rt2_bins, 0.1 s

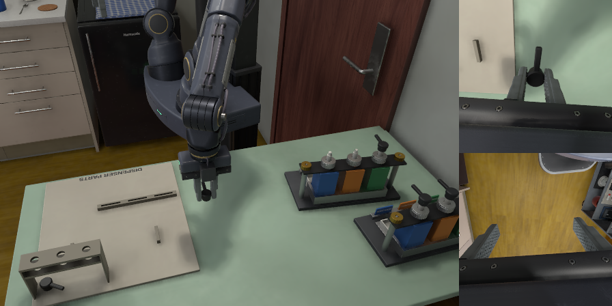R 251 -279 304, 0 0 -100, 0 100 0, 110. L 239 575 117, 0 2 -100, -97 23 0, 24. Base. Camera 510 1196 775, -37 -69 -62, -88 47 1

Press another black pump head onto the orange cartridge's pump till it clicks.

0 128 128 128 128 128 128 0 110 132 133 127 128 126 254 128 128 128
